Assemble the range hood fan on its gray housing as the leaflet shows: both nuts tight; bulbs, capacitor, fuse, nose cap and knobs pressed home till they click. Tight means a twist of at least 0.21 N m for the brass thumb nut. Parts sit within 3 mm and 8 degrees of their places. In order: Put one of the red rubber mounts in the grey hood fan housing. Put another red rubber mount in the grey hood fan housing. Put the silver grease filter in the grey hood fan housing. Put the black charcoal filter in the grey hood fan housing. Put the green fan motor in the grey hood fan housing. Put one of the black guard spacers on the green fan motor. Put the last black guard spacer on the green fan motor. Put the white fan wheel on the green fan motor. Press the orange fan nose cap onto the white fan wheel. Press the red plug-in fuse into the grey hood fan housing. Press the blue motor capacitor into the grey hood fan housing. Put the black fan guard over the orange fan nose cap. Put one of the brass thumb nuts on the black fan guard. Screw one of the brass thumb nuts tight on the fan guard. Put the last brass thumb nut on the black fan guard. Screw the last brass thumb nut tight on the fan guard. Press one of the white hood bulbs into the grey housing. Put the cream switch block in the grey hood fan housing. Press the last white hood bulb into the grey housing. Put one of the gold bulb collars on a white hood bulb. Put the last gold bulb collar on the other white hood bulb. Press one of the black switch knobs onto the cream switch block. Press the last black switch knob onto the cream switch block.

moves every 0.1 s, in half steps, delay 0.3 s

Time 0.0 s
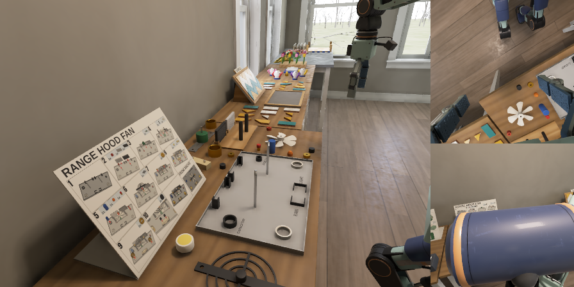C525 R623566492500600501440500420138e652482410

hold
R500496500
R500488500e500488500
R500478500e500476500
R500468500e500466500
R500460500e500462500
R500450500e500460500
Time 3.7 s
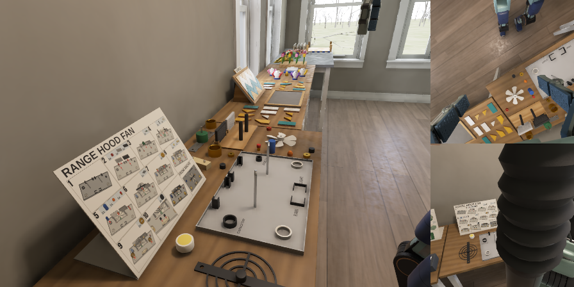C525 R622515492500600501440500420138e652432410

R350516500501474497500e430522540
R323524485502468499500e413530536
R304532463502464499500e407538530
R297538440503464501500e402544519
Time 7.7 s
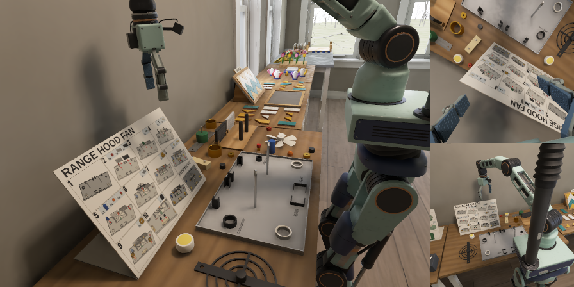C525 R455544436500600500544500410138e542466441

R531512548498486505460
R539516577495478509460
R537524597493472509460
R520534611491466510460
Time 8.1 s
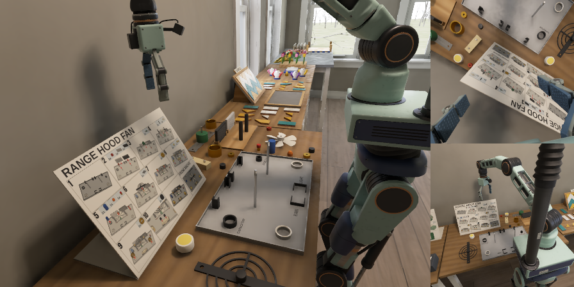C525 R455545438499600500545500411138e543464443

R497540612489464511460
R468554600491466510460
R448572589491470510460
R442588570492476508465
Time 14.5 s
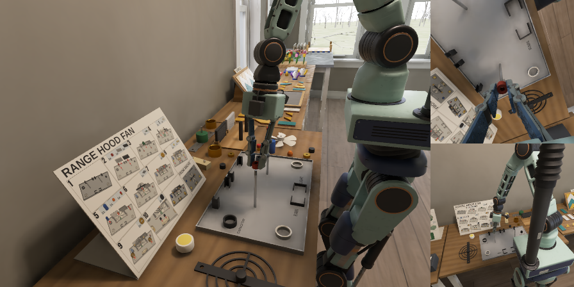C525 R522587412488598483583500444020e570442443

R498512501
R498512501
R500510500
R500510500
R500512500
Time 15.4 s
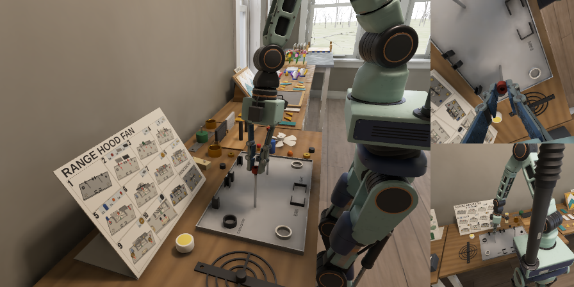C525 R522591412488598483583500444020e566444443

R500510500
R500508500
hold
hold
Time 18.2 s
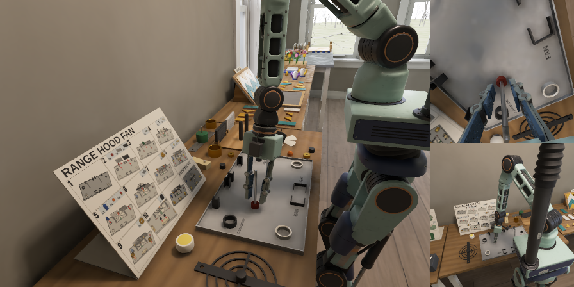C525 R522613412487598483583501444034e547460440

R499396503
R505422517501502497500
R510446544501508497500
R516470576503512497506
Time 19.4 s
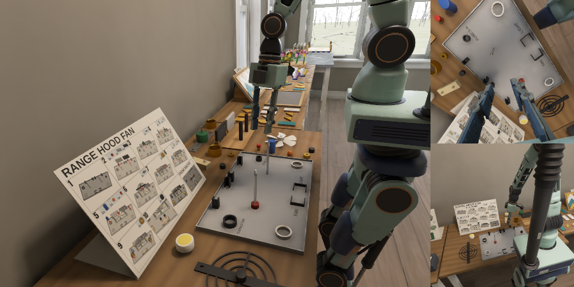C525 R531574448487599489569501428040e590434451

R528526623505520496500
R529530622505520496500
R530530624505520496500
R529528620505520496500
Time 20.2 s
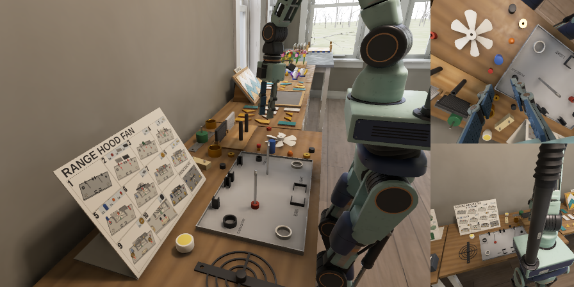C525 R543583501491600496544500410040e584440472

R529530622505520496500
R528530618504520494500
R530530618504520494500
R525536607503518497500
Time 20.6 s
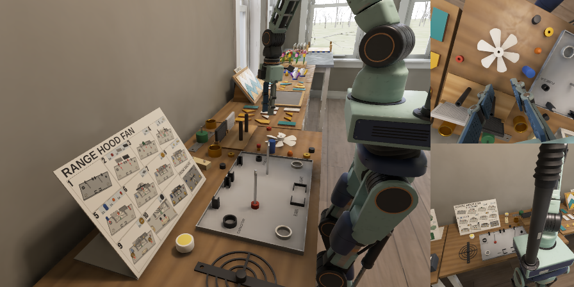C525 R550589528495600498529499404040e579448486

R521546587503516497500
R512562556502510499500
R504574524
R500574506
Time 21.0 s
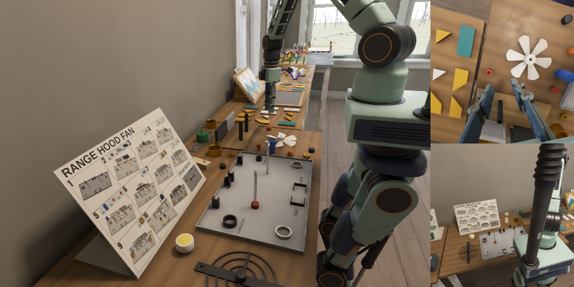C525 R556596553499600499515500401040e576460500

R497560499
R499538498502500499500
R499516498
hold
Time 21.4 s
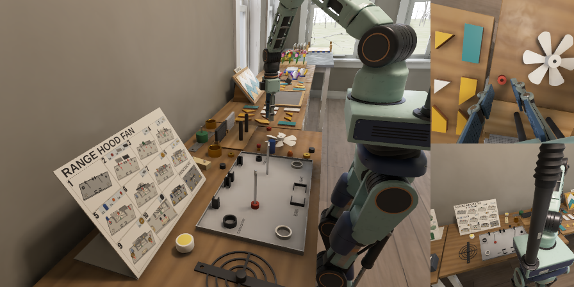C525 R558611561500600499511499401040e574472510

hold
R500500500
R500510500
R500526500
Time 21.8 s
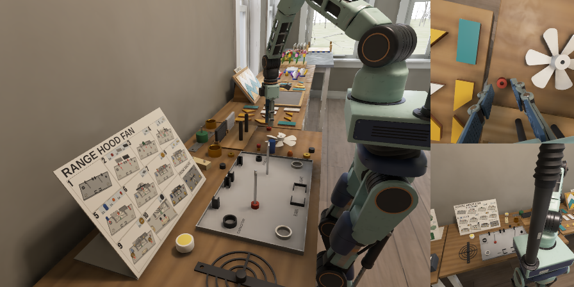C525 R557616561500600500510500401040e573476511

R500534500501502502500
R500532500
R500522500
R500510500
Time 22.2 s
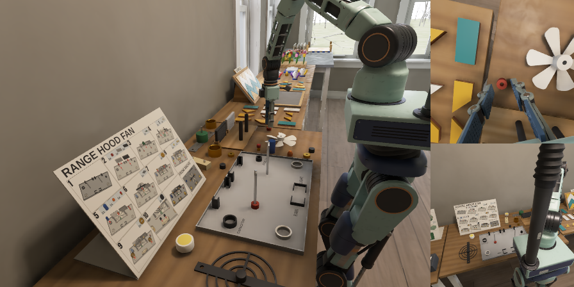C525 R557619561500600500511500401040e572477512

hold
R500500500502500499476
hold
R500500500
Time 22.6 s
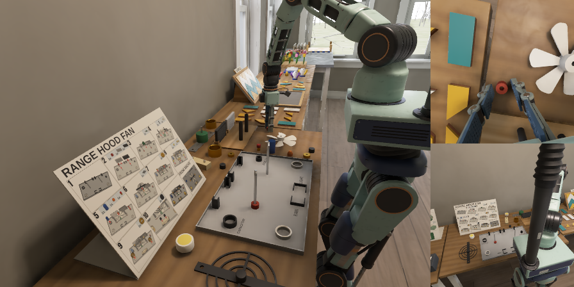C525 R557624561499600500510500400040e572481514

hold
hold
hold
hold
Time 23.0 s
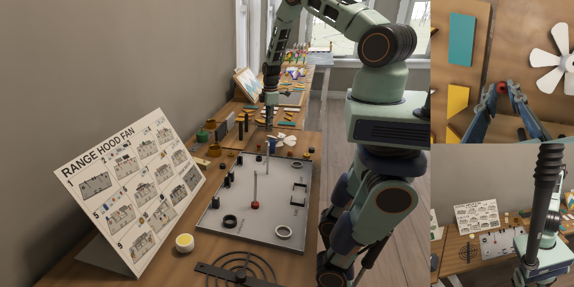C525 R557624561500600501510501400021e572481514

hold
R498476494
R498450484
R493438457
R485442428e489436444
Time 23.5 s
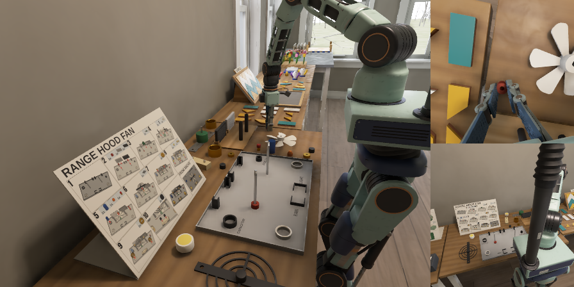C525 R557622561499600501510501400020e572479513

R479450405e483436433
R477456388e485438428
R478460386497498499500e489444427
R478460386
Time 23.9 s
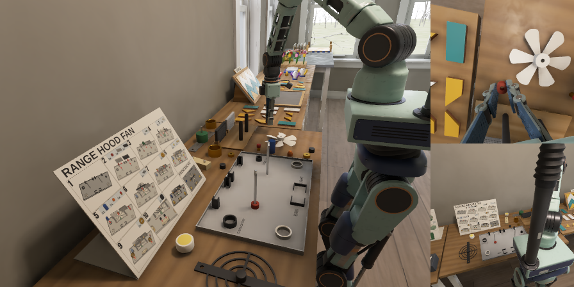C525 R555611549499600502510502400020e572469506

R478462386
R478462386
R477460384
R477460384
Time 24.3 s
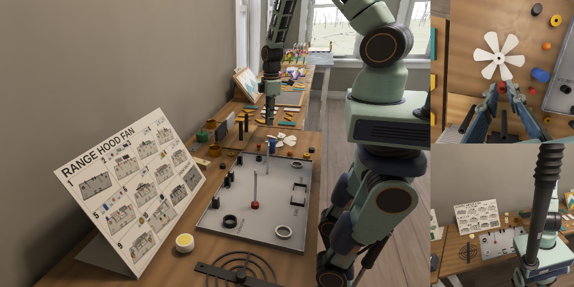C525 R550602524499600502510502401020e570455489

R478460386
R477460384
R477460384
R477462384
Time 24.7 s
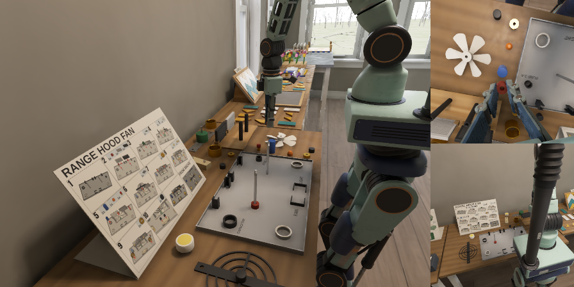C525 R545592496499600501511501401020e572443466

R478466390
R478472396
R483490418
R489508442
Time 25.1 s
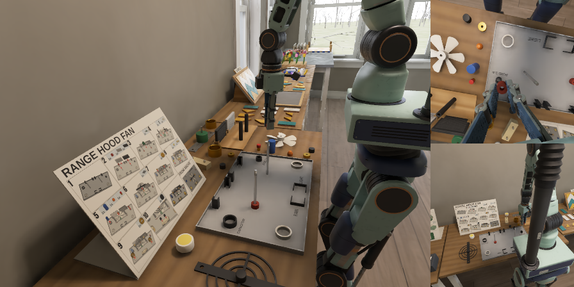C525 R541584473499600501511501401020e577439452

R493526468
R496534486
R498524496
hold
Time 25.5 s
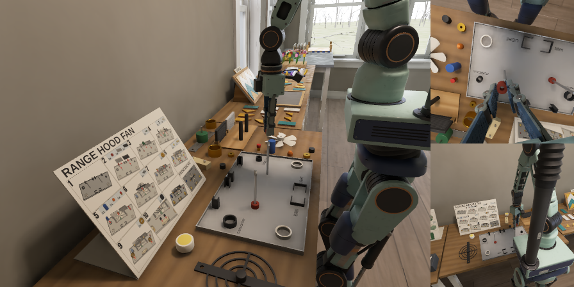C525 R538584457500600501511501401020e580437444

hold
hold
hold
R500504500
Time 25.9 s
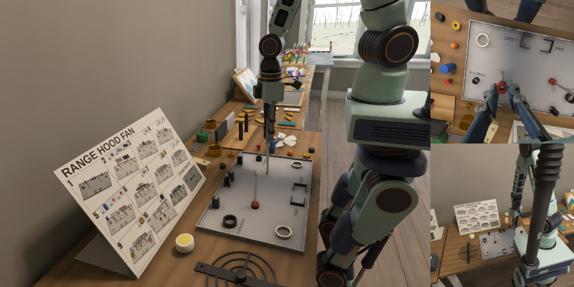C525 R538588456499600500510500401020e575439444

R502508499
R500510500
R500510500
R500510500
R500512500
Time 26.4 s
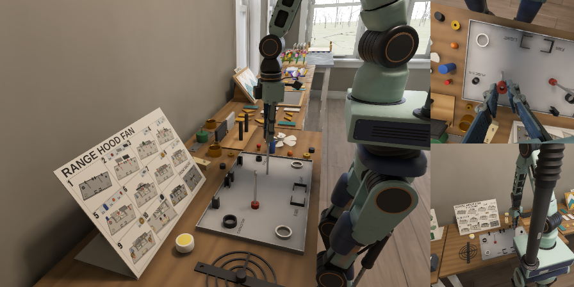C525 R538588456499600500511500401020e575439444

R500512500
R500510500
R500510500
R500510500
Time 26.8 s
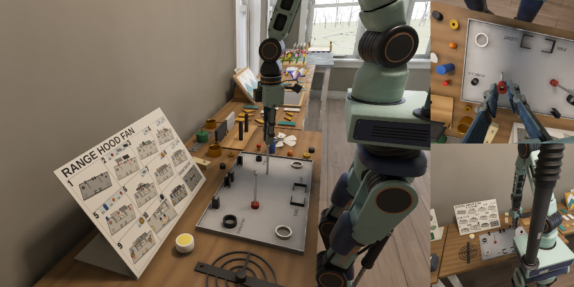C525 R538591456499600500511500401020e572441445

R500510500
R500510500
hold
hold
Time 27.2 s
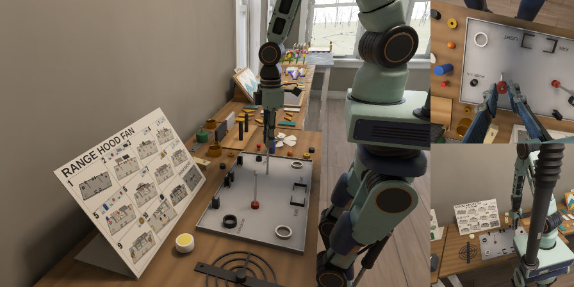C525 R538593456499600500511500401021e570442445

hold
hold
R500516500
R500534500502500499500
R500552500
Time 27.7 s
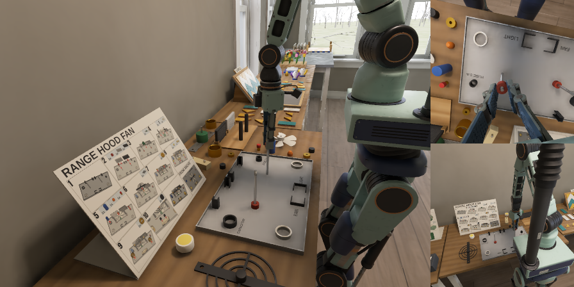C525 R538594456499600500511500401021e568443446

R500562500
R500568500
R502570499
R504562498
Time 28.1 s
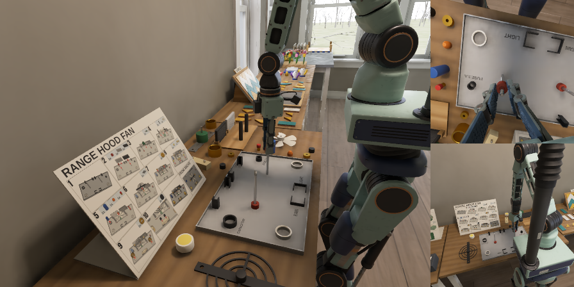C525 R538601456500600501511501401021e561447447

R502554499
R502542499
R502526499
hold
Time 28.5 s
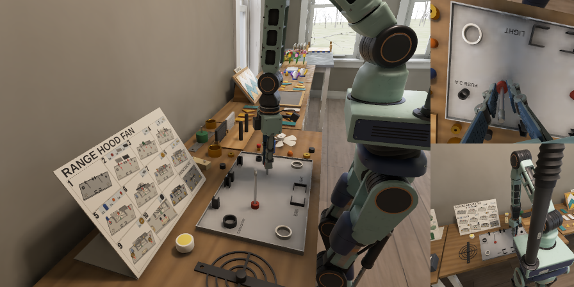C525 R538615456499600501511501401022e549458452

R502502499
hold
hold
R502500499500500500512
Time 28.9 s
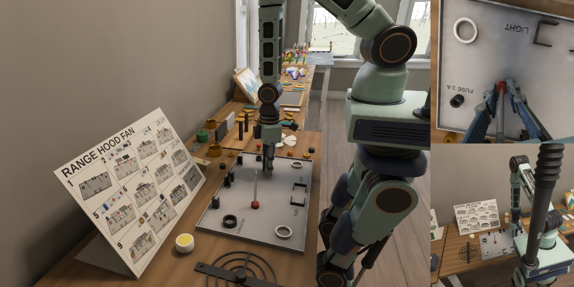C525 R538622456499600501510501401021e544464454

R500500500
hold
hold
R498484501
R500458500
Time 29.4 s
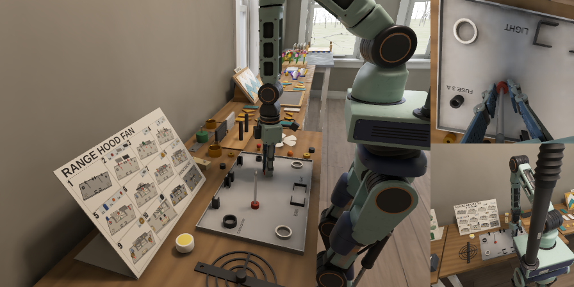C525 R538622456500600501511501401029e544464454

R500428500
R500400500
R500384500e604412448
R500374500e621418447
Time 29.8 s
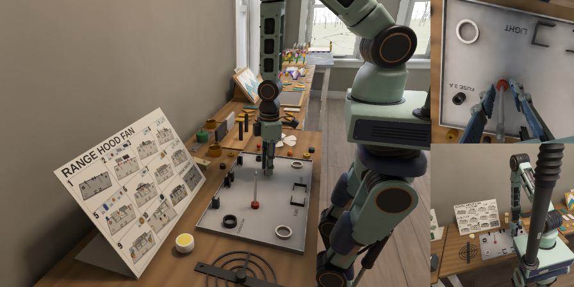C525 R538618456499600501510501401034e547460453

R498384501
R498400505
R494426522499494498500
R488452548499486498500
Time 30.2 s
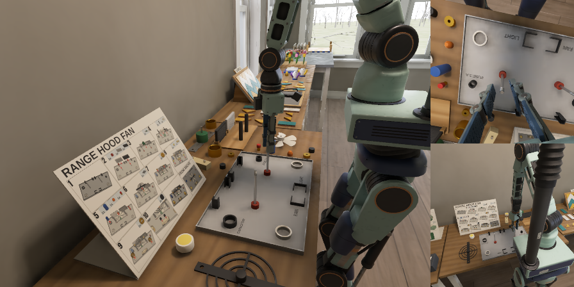C525 R538593456499600501511501401034e569442444

R479478578502478499494
R472496605502470499500
R470506621499466498500
R470508625500464500500
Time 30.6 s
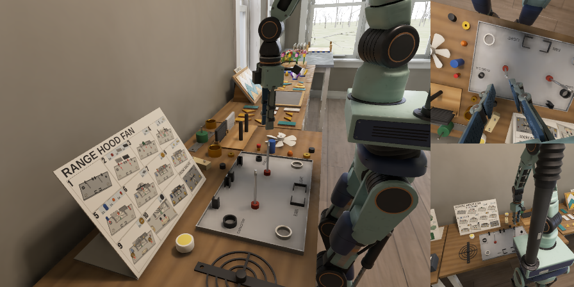C525 R537576461499600500516501401034e586435444

R470510625503462501500
R468508626503464501500
R467508624500464500500
R469508623500464500500e462540564
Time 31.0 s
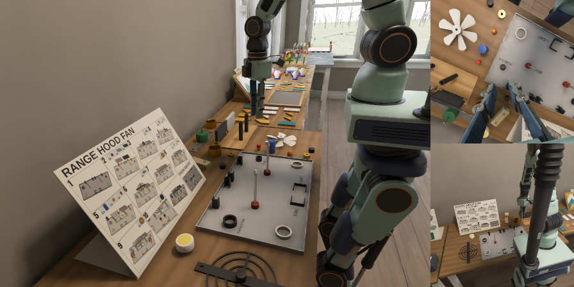C525 R530576486500600500539500408028e577439454

R469508623503464501500
R467508624503464501500
R468508626503464501500
R468510626501464502500
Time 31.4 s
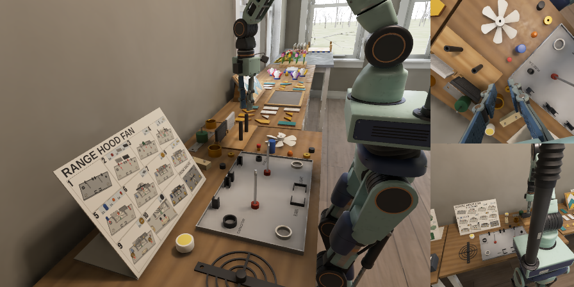C525 R523578513500600499563499422028e568447469

R469508623501464502500
R469510622501464502500
R472518609503468501500
R479532585503476501500
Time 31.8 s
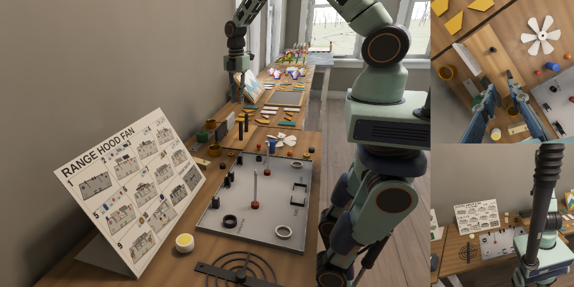C525 R516580540500600500581500442028e562459486

R486550554503484501500
R491570525502492504500
R495574509
R498562501503500501500
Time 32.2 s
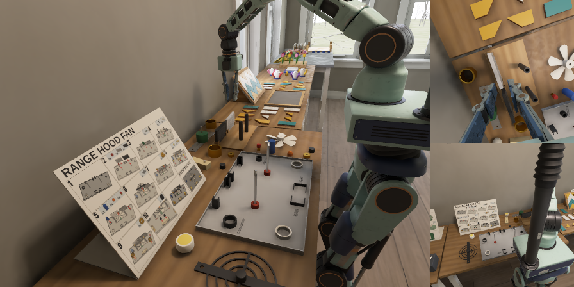C525 R511584563501600500593499462028e559476501

R499538498
R499516498
hold
hold
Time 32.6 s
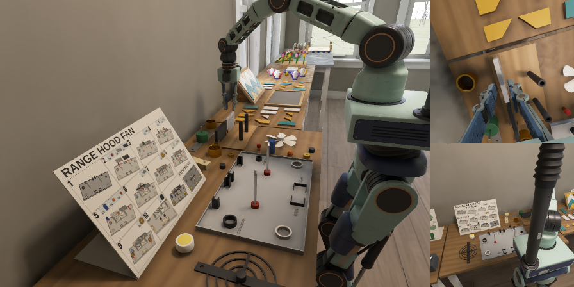C525 R510598567500600500594500466028e557487506

hold
R497514499
R497530499
R497542499e488526503
